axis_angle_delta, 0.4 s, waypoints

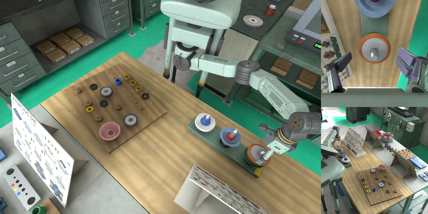R 643 477 145, 0 -1 -100, -95 31 0, 112. Base. Camera 1059 138 835, -54 -17 -82, -37 93 5

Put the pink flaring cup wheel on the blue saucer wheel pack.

position: -1.1 -4.6 5.6; rotation: 0.38 -0.40 -0.84 0.1; gripper: 11.6
base: 0.0 0.0 0.0
